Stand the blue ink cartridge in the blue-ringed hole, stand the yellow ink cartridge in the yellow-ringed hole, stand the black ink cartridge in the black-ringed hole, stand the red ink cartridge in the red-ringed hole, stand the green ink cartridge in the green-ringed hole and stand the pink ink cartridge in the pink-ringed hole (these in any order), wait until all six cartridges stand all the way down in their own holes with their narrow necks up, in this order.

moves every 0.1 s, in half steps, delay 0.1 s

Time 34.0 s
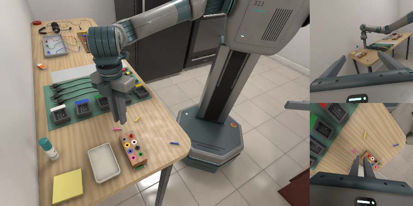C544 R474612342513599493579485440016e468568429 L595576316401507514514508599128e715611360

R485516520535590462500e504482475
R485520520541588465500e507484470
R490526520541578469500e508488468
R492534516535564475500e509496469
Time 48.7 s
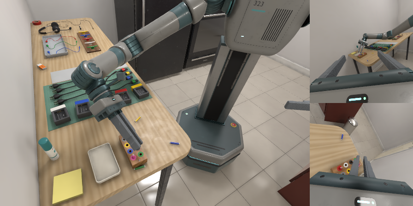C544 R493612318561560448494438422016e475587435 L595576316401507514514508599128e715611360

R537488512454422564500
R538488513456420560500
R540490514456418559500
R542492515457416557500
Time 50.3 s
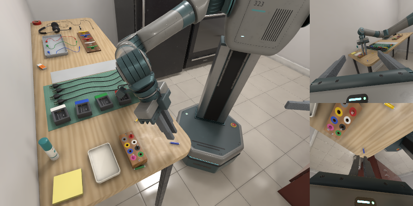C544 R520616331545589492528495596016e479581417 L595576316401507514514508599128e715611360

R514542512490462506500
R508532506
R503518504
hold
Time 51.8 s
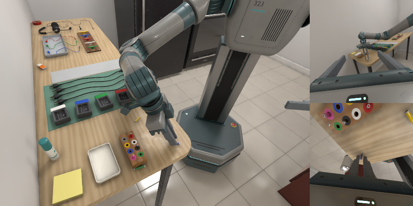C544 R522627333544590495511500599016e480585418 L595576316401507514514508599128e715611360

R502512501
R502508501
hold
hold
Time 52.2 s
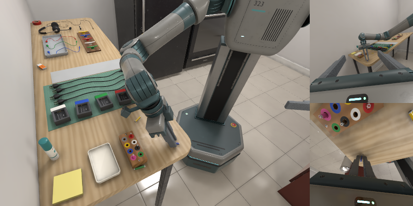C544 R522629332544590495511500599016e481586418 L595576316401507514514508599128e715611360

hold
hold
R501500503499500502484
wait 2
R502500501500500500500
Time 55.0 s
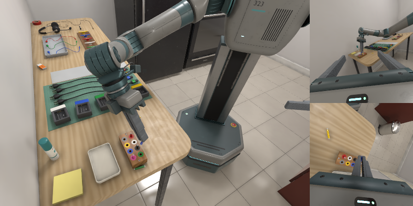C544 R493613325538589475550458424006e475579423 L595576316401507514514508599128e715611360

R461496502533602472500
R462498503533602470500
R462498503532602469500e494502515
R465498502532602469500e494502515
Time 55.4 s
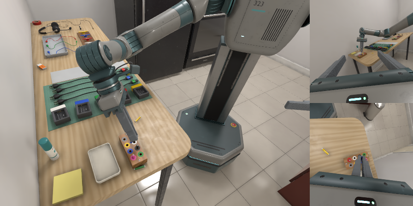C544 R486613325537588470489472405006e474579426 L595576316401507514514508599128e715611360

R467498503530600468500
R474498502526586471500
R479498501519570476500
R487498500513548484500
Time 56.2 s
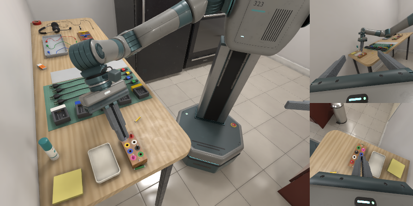C544 R480613325535587464428500431006e473581429 L595576316401507514514508599128e715611360

hold
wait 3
R511506492
R518514482
R527520473
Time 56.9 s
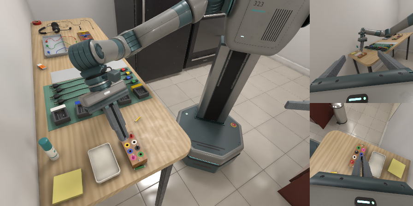C544 R480614325535587464428500430006e474581428 L595576316401507514514508599128e715611360

R528522472499502502500
R526518475
R522516480
R518510487
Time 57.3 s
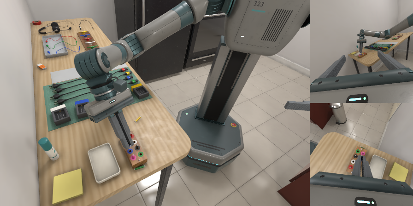C544 R485618320534587464428500431006e476583425 L595576316401507514514508599128e715611360

R511508492498500499500
R506504496496500495500
R504502500489500490500
R502500501482500482500
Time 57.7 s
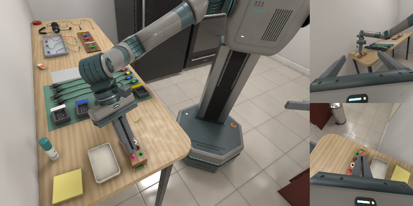C544 R486619318535586463428500431006e477585425 L595576316401507514514508599128e715611360

R501498503474500476500
R498498504468500470500
R496498507465500468500
R496500507464500466500
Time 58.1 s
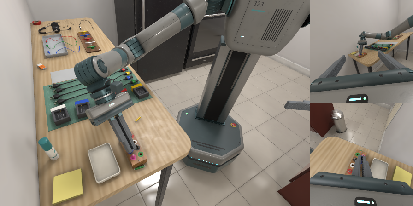C544 R486619319547574451428500431006e477591432 L595576316401507514514508599128e715611360

R495502509465500467500
R494504508468500470500
R495506506473500477500
R497506505481500484500
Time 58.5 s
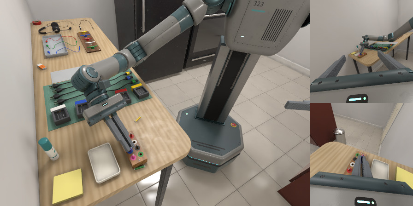C544 R485620320559552439428500431006e481599438 L595576316401507514514508599128e715611360

R498504504489502490500
hold
R501500503498500499500
hold
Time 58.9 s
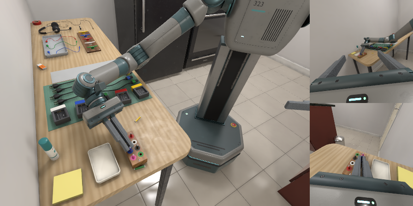C544 R484621320562544435428500431006e483601439 L595576316401507514514508599128e715611360

hold
hold
R501496503500500500514
R501496503500500500510
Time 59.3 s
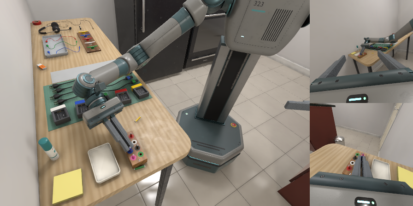C544 R484621320562544435428500431007e483601439 L595576316401507514514508599128e714611360

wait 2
R502498501
hold
R501496503499500502500
R501482507499500506500
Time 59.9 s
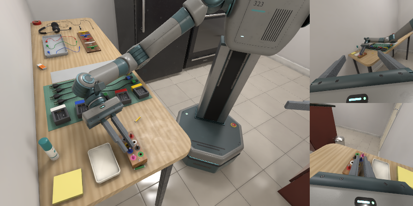C544 R484621320562544435428500431016e483601439 L595576316401507514514508599128e715611360

R498468513496498512500
R497460523491494527500
R498464535487490543500
R499470546484482562500
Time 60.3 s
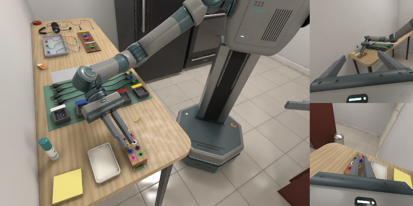C544 R483616324557550435431487429016e480599444 L595576316401507514514508599128e715611360

R500474556481476576500
R503478560482470583500
R505482561486466585500
R506486559490462585500
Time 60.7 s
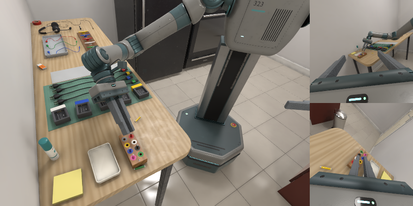C544 R483613333540566436457452423016e474593456 L595576316401507514514508599128e714611360

R506488559496458583500
R508490558500456583500
R508492558504454581500
R511494557509452579500
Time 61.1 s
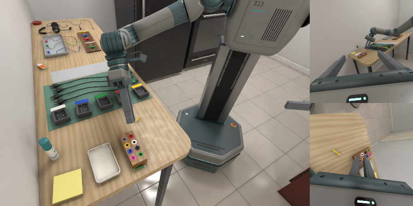C544 R484611343518580442506441420016e468583463 L595576316401507514514508599128e714611360

R511498557514450577500
R514502557518448574500
R515506555523446573500
R516514556527446570500
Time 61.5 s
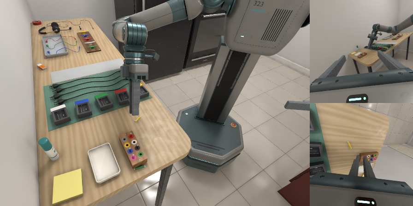C544 R486612353496588452553462425016e465575463 L595576316401507514514508599128e714611360

R516522553531448566500
R514538543527458552500
R511546531522470536500
R509544518512482520500
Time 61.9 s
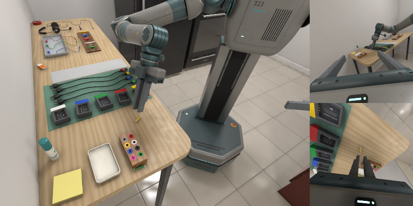C544 R488618360477590463579495439016e465576459 L595576316401507514514508599128e714611360

R504532509
R502518505503498504500
R501508503
hold
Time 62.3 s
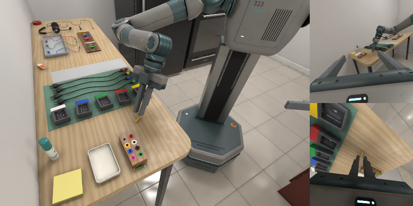C544 R488622361474590464582500442016e466577459 L595576316401507514514508599128e714611360

hold
hold
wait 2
R502506501500498500500
R503514499
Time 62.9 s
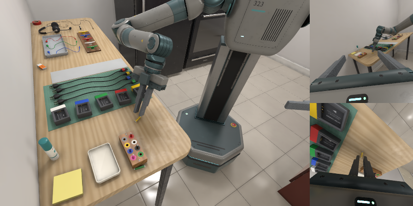C544 R488623361474590464582500442016e466578458 L595576316401507514514508599128e714611360

R502522501500496500500
R504524500
R502522501
R502518501
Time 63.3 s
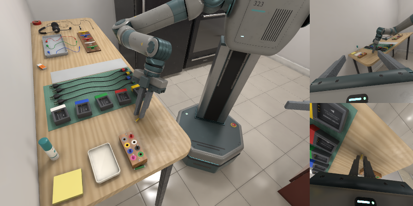C544 R489627361475590464583500444016e466579460 L595576316401507514514508599128e714611360

R502512501
R502508501
hold
hold
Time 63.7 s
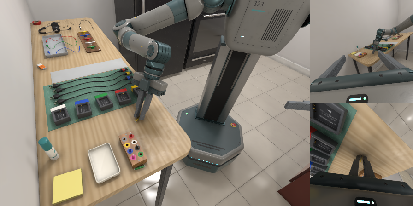C544 R489629361475590464583500444016e467580460 L595576316401507514514508599128e714611360

hold
R502498501500500500484
hold
hold
hold
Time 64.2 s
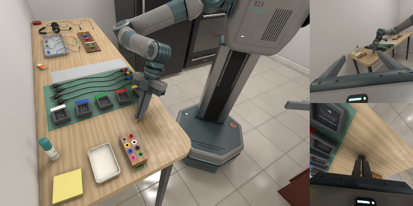C544 R489629361475590464583500444005e467580460 L595576316401507514514508599128e714611360

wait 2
R502490501
R502472501500498500500
R501452494504488506500
R501438485509472514500
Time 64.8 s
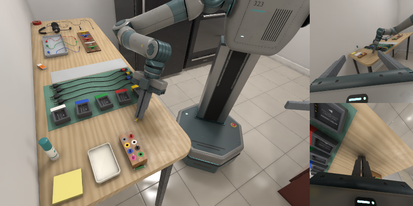C544 R489625361475590464584501445005e466578459 L595576316401507514514508599128e714611360

R503438472517452524500
R504446462526430533500
R505460455531416541500
R504470453534410542500
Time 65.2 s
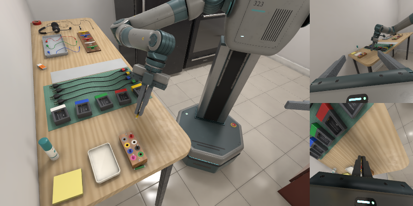C544 R489616355472590466595522480005e466575449 L595576316401507514514508599128e714611360

R506478454536408543500
R503484454536408543500
R503488454539406542500
R502492456540406541500
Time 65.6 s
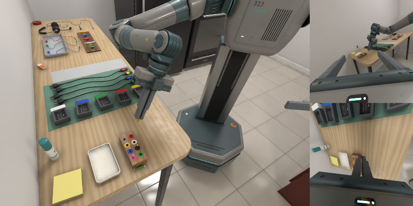C544 R489614346467589469581543538005e467572437 L595576316401507514514508599128e714611360

R501494458543406540500
R500496460543406540500
R500496462543408538500
R497496462543408538500
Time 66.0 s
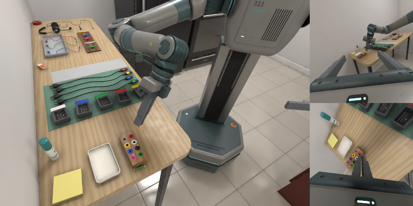C544 R489613339463588472535541584005e468568428 L595576316401507514514508599128e715611360

R494496463544408536500
R492498462547408535500
R492498467544416532500
R494498472538428526500
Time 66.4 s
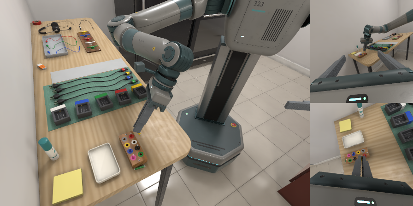C544 R488613332458587475479517596005e470563420 L595576316401507514514508599128e715611360

R494496481528446521500
R495496488518464514500
R498498495512480508500
hold
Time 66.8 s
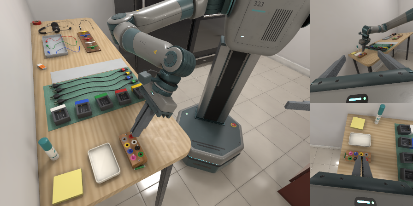C544 R487613329456587476453501588005e471560417 L595576316401507514514508599128e715611360

R503498499502496501500
hold
hold
hold
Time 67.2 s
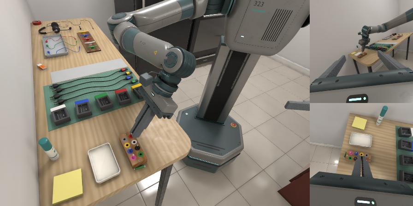C544 R487613329456587476452500588005e471560417 L595576316401507514514508599128e715611360

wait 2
R490506497
R480514492501500498500
R469522486
R465522484
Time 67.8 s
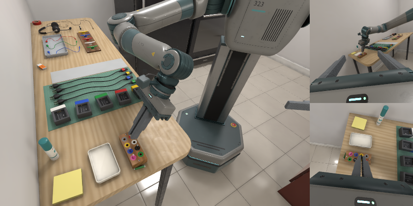C544 R485615328457587476452500588005e471560417 L595576316401507514514508599128e715611360

R468520484
R474516489
R484512492499500502500
R488508496498500504500e502498496
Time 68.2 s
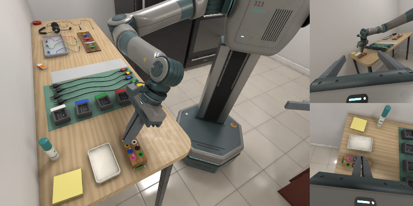C544 R479619325457587476452500588005e471561418 L595576316401507514514508599128e715611360

R495504497496500507500
R497502501494500512500
R501498503488500523500
R504498505484500532500
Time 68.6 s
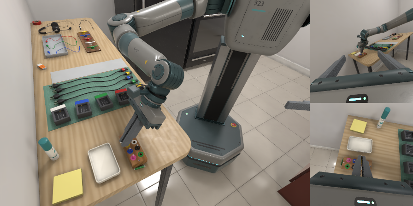C544 R479619325451583473452500588005e471561418 L595576316401507514514508599128e715611360

R507498504480500539500
R509500505476500542500
R508500506476500542500
R510502507477500540500
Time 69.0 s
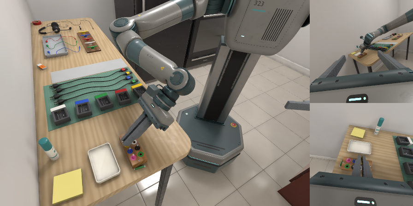C544 R480620325433565463452500588006e473566417 L595576316401507514514508599128e715611360

R510506507482500536500
R511508505485500528500
R509508505489500521500
R504504505494500512500
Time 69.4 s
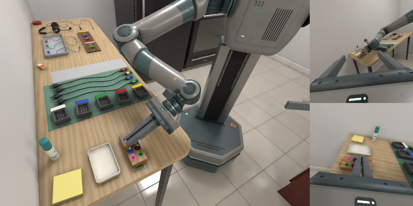C544 R481621326423547457452500588006e476572415 L595576316401507514514508599128e715611360

R503502504496500507500
hold
hold
hold
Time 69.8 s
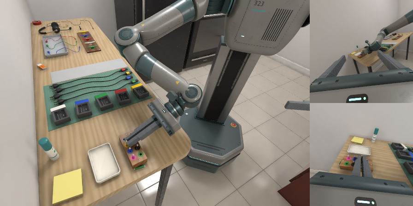C544 R481621326421544457452500588006e476573415 L595576316401507514514508599128e715611360

R502498501501500498515
R504498502500500500510
hold
R501498503500500500500
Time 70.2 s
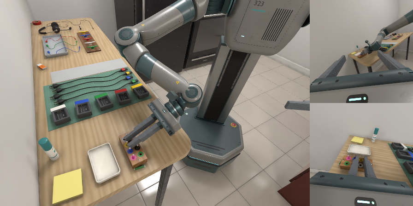C544 R482621326421544457452500588016e476573415 L595576316401507514514508599128e715611360

hold
hold
R502494501
R504480502498502499500
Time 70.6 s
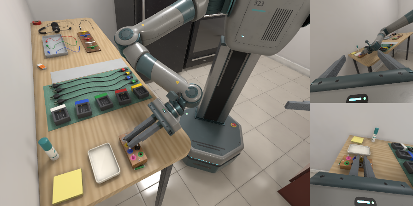C544 R481621326422544457452500588016e476573415 L595576316401507514514508599128e715611360

R508464502498504495500
R514450498491510482500
R522446493484518465500
R524450483476530447500
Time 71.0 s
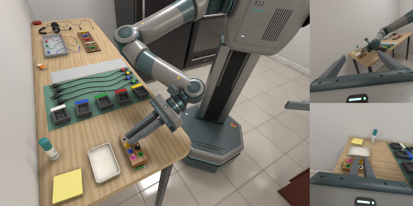C544 R483615326424550459457508590016e476570414 L595576316401507514514508599128e715611360

R527458473471540433500
R527470469471550429500
R525476468472556427500
R525484468476560429500e525504461
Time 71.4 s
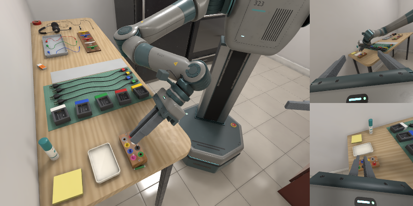C544 R488609321439572468491534594016e478570410 L595576316401507514514508599128e715611360

R521488468479564431500
R521492468485568434500e526488453
R516496468490570436500e518466455
R515500467495574439500e520460452
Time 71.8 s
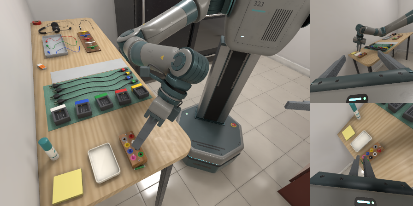C544 R491608315462590480543536583016e482569403 L595576316401507514514508599128e715611360

R514506469501576442500e523460451
R512516468506578445500e535476446
R509526469509576451500e542488445
R508544475510562463500
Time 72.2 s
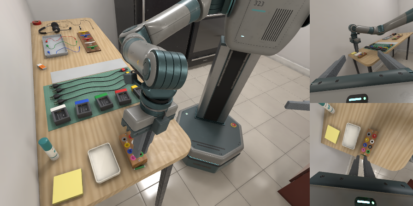C544 R493610309489599495584512553016e487563394 L595576316401507514514508599128e715611360

R506554483508544475500
R504550493505524487500
R500536500
R499518502
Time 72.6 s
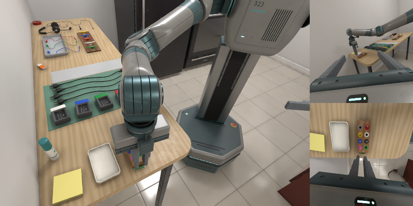C544 R494619307500600501593500535016e491566391 L595576316401507514514508599128e715611360

hold
hold
hold
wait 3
R501502503500500500536
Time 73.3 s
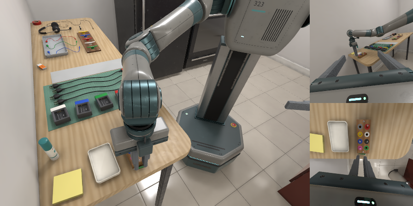C544 R493620307500600500593500536016e491567391 L595576316401507514514508599128e715611360

R501508503
R501516503
R502522501
R502526501
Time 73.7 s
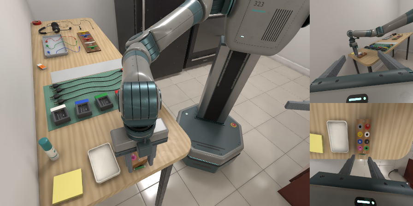C544 R493622307500600500593500536052e492568391 L595576316401507514514508599128e715611360

R502528501
R501526503
R501524503
R501518503
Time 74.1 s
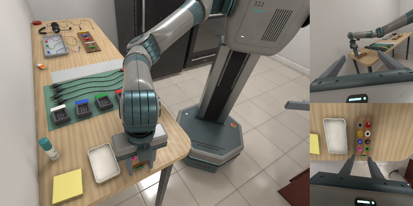C544 R493627307500600500593500536052e492570391 L595576316401507514514508599128e715611360

R501512503
R502508501
hold
hold
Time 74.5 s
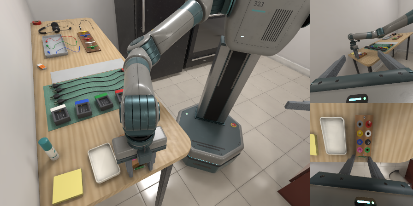C544 R493630307500600500593500536052e493571392 L595576316401507514514508599128e715611360

R501498503
hold
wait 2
R501498503500502500483
hold
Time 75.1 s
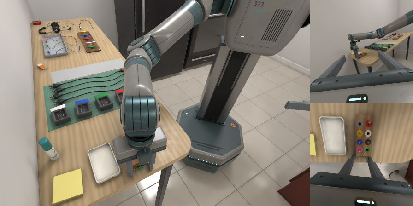C544 R494630307500600500593500536052e493571392 L595576316401507514514508599128e715611360

hold
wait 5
R502496501
R502494501
R503488499
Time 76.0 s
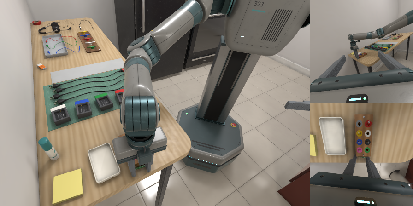C544 R494630307500600500594500535037e493571392 L595576316401507514514508599128e715611360

R505474496
R511462497500504500500
R523456512500518500500
R542458533500534500500
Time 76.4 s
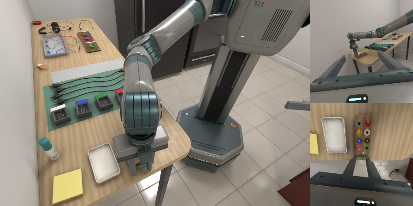C544 R495625306500600500595500532037e493570391 L595576316401507514514508599128e715611360

R557474556500554500500e475514536
R565492571500564500500e464512549
R556518569500556500500e463504546
R543536556501542498500e476514537
